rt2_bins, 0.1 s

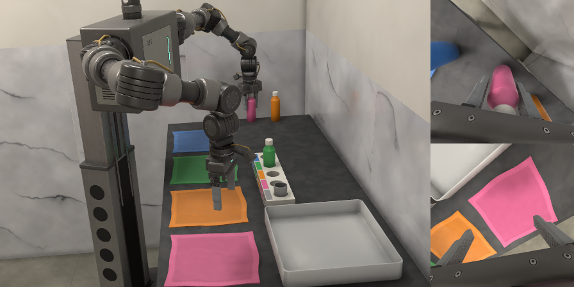R 460 -347 184, 0 0 -100, 0 -100 0, 110. L 235 729 75, 0 1 -100, 64 77 1, 48. Base. Camera 879 -1537 855, -32 87 -38, 94 32 -5

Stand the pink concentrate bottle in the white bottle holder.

0 128 128 128 128 128 128 0 128 128 128 128 128 128 152 128 128 128
